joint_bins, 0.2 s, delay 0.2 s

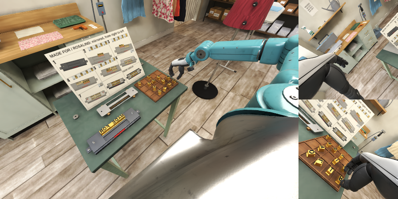R joints 88 90 -102 99 84 -32 5, 448 -501 64, 0 0 -100, 99 11 0, 26, tips 15 27 124, 24 67 125, 6 67 125. L joints 104 56 -51 94 75 -105 30, 504 353 420, 0 0 -100, -100 0 0, 96, tips 15 12 123, 21 -106 124, 4 -106 125. Torso joints 330. Base. Head -38 52. Camera 120 -46 519, 49 -38 -79, -61 -79 0

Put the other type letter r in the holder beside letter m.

128 128 128 128 128 128 128 69 128 128 128 128 128 128 128 128 128 128 128 128 128 128 128 128 255 128 128 128 128 128 128 128 128 128 128 128 128 128 128 128
